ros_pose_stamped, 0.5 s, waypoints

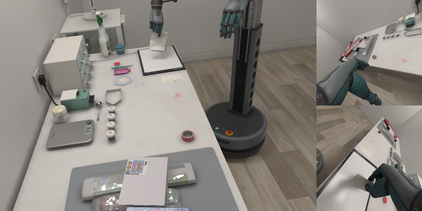R 306 -363 882, 1 -18 -98, 75 66 -11, 0, tips 15 41 123, 16 56 125, 7 45 63, -10 43 56, -22 42 51. L 478 149 1049, 0 0 -100, -100 0 0, 96, tips 15 12 123, 21 -106 124, 4 -106 125, -13 -107 122, -28 -104 102. Camera 1471 609 1459, -61 -54 -58, -61 78 -9
right_pose: {position: {x: 0.3064, y: -0.3630, z: 0.8819}, orientation: {x: 0.407, y: 0.909, z: -0.078, w: 0.040}}
right_gripper: {position: 0.0000}
right_thumb: {thumb_x: 0.0149, thumb_y: 0.0413, thumb_z: 0.1232}
right_index: {index_x: 0.0161, index_y: 0.0557, index_z: 0.1250}
right_middle: {middle_x: 0.0067, middle_y: 0.0450, middle_z: 0.0629}
right_ring: {ring_x: -0.0104, ring_y: 0.0428, ring_z: 0.0556}
right_little: {little_x: -0.0220, little_y: 0.0421, little_z: 0.0509}
left_pose: {position: {x: 0.4780, y: 0.1488, z: 1.0491}, orientation: {x: 0.708, y: -0.707, z: -0.001, w: 0.000}}
left_gripper: {position: 0.0960}
left_thumb: {thumb_x: 0.0151, thumb_y: 0.0120, thumb_z: 0.1231}
left_index: {index_x: 0.0211, index_y: -0.1057, index_z: 0.1242}
left_middle: {middle_x: 0.0040, middle_y: -0.1062, middle_z: 0.1253}
left_ring: {ring_x: -0.0125, ring_y: -0.1069, ring_z: 0.1215}
left_little: {little_x: -0.0281, little_y: -0.1044, little_z: 0.1022}

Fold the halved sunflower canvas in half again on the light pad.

right_pose: {position: {x: 0.3063, y: -0.3629, z: 0.8789}, orientation: {x: 0.388, y: 0.896, z: -0.215, w: -0.028}}
right_thumb: {thumb_x: 0.0160, thumb_y: 0.0496, thumb_z: 0.1204}
right_index: {index_x: 0.0180, index_y: 0.0469, index_z: 0.1215}
right_middle: {middle_x: 0.0066, middle_y: 0.0442, middle_z: 0.0633}
right_ring: {ring_x: -0.0107, ring_y: 0.0428, ring_z: 0.0556}
right_little: {little_x: -0.0214, little_y: 0.0412, little_z: 0.0512}
left_pose: {position: {x: 0.4784, y: 0.1488, z: 1.0488}, orientation: {x: 0.707, y: -0.707, z: -0.001, w: 0.000}}
